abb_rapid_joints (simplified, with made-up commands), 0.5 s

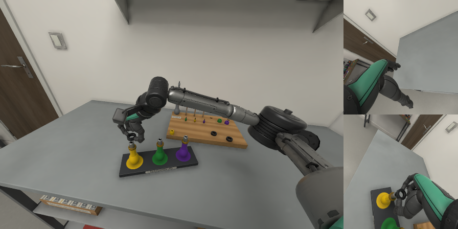R joints 92 41 -73 114 70 -72 33, 489 -20 140, 0 0 -100, 77 64 0, 16, tips 17 25 106, 17 68 107, 7 45 63, -10 43 56, -22 42 51. L joints 86 66 -39 105 74 -99 30, 507 330 287, 0 0 -100, -100 0 0, 96, tips 15 12 123, 21 -106 124, 4 -106 125, -13 -107 122, -28 -104 102. Torso joints 224. Base. Head -20 23. Camera 154 -32 435, 80 -32 -51, -35 -94 5
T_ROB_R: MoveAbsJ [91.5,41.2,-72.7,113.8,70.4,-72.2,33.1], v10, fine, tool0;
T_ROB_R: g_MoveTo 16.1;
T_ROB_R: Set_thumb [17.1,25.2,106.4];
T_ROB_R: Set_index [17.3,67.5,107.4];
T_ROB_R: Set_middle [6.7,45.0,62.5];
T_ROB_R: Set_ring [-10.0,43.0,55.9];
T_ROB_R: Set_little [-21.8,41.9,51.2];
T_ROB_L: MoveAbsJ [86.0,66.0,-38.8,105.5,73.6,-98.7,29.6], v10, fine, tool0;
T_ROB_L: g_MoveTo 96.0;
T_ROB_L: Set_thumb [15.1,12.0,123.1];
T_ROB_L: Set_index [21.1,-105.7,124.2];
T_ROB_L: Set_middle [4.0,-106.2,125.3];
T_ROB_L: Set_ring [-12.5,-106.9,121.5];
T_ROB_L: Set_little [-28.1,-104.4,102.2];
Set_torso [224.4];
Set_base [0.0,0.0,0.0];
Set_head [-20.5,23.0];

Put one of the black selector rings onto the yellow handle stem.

T_ROB_R: MoveAbsJ [90.7,41.0,-73.2,114.3,69.4,-71.4,33.7], v20, fine, tool0;
T_ROB_R: g_MoveTo 1.1;
T_ROB_R: Set_thumb [17.1,30.1,104.4];
T_ROB_R: Set_index [18.4,60.5,104.9];
T_ROB_R: Set_middle [6.7,45.0,62.4];
T_ROB_R: Set_ring [-10.1,43.3,55.7];
T_ROB_R: Set_little [-21.2,41.0,51.9];
Set_base [-0.1,0.0,0.0];
